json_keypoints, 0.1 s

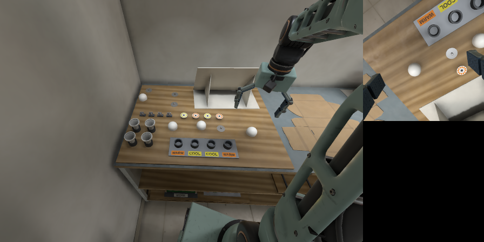R 472 22 273, 0 0 -100, 0 100 0, 138. Base. Camera -7 159 693, 61 22 -77, 34 -94 0
{"arm": {"points": [471.6, 21.1, 393.5, 471.6, -57.5, 273.2, 471.6, 100.5, 273.7]}, "base": [0.0, 0.0, 0.000]}

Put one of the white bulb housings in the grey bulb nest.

{"arm": {"points": [471.6, 22.8, 393.4, 471.6, -56.2, 273.4, 471.6, 101.8, 273.4]}, "base": [2.4, 25.5, 0.044]}
